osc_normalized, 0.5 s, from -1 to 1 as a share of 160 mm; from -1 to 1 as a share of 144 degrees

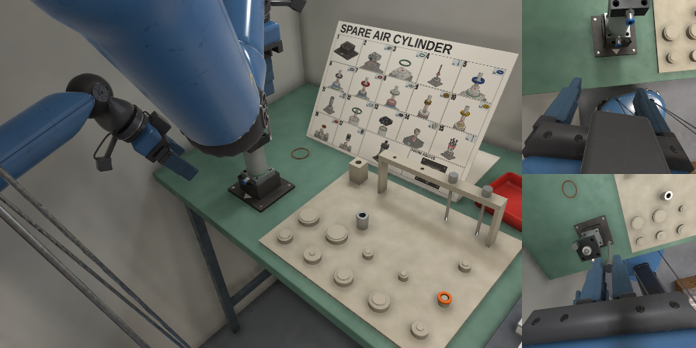R 494 81 1081, 0 0 -100, -25 -97 0, 14. L 354 205 954, 46 -20 -86, -39 -92 0, 80. Base. Camera -8 -416 1431, 53 58 -61, 64 -75 -15

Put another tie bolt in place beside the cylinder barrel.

[-0.128, 0.257, -0.028, 0.000, 0.002, 0.135, 0.82, 0.000, 0.000, 0.000, 0.000, 0.000, 0.000, -0.70, 0.000, 0.000, 0.000]
